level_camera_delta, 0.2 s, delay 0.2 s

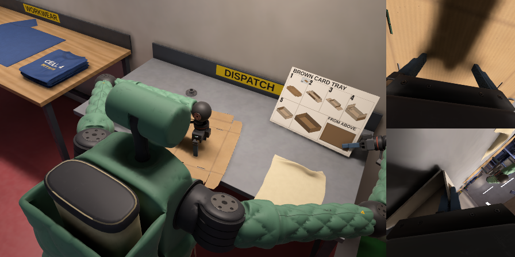R 733 1004 1050, -81 47 35, -57 -49 -66, 3. L 53 1039 1074, 0 100 0, 36 0 93, 110. Base. Camera 1054, 1 65 76, 100 -2 0

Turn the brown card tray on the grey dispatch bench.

R499504501502500501497 L462504486500518500501 B500500500
